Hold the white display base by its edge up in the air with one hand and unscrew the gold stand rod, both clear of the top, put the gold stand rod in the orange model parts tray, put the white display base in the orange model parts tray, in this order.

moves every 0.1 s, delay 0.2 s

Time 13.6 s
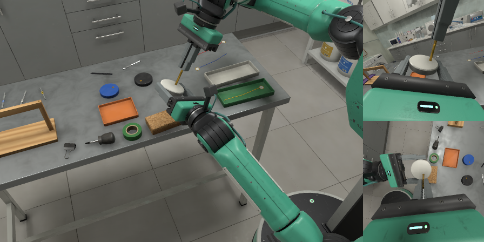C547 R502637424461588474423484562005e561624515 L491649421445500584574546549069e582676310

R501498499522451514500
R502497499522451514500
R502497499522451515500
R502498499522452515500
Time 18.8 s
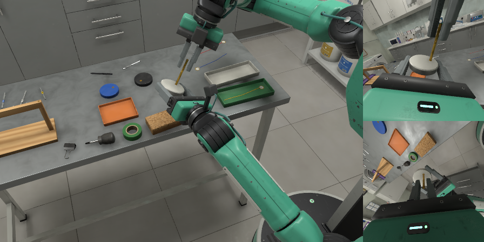C547 R502637424461588474591532473017e560627514 L491649421445500583574547549069e582676310

R501499499500500500483
hold
hold
hold
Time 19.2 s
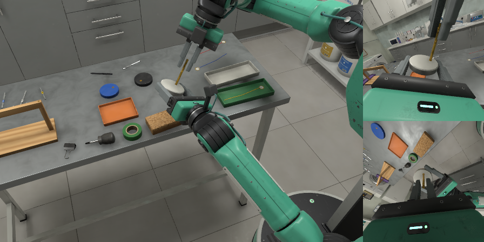C547 R502637424461588474591532472006e560628514 L491649421445500583574547549069e582676310

R502498500502496501500
R502498500509479506500
R502499500518461511500
R502499499522453514500
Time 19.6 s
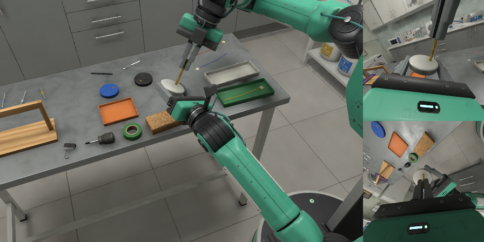C547 R502637424461588474592537487006e560627514 L491649421445500583574547549069e582676310

R501498499522451514500
R501498499522451514500
R502498500522451515500
R502498500522451515500
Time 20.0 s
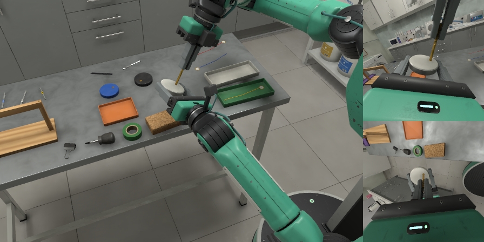C547 R502637424462589474565546561005e560626514 L491649421445500583574547549069e582676310

R502498499522452515500
R501498499522452514500
R501498499522451514500
R501498500522451515500
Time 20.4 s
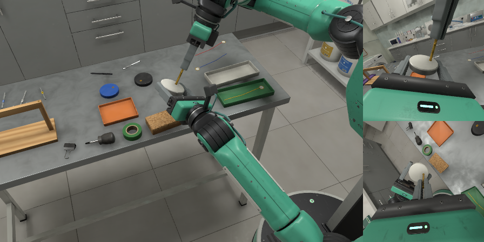C547 R503637424461589474495526596005e561625515 L491649421445500583574547549069e582676310

R502498500522451515500
R502498499522451515500
R502498499522451515500
R502498499522451514500
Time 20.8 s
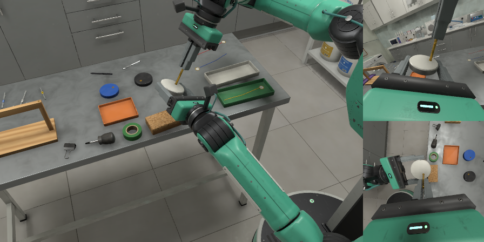C547 R503637424461588474428488568006e561624515 L491649421445500583574547549069e582676310

R502497499523451514500
R502497499522451514500
R502498499522451514500
R502498500522451514500
